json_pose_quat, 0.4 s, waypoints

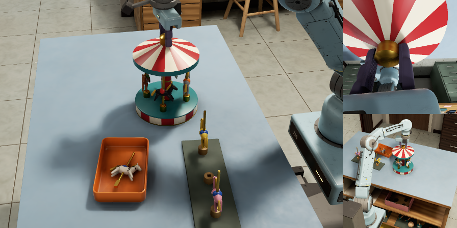R 592 -109 1046, 0 0 -100, 18 -98 0, 32. Camera 749 939 1622, -13 -77 -62, -99 17 0
{"arm": {"position": [0.592, -0.109, 1.046], "rotation": [0.001, -0.996, -0.088, 0.000], "gripper": 0.032}}

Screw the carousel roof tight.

{"arm": {"position": [0.591, -0.109, 1.046], "rotation": [0.001, -0.998, -0.066, 0.002], "gripper": 0.024}}
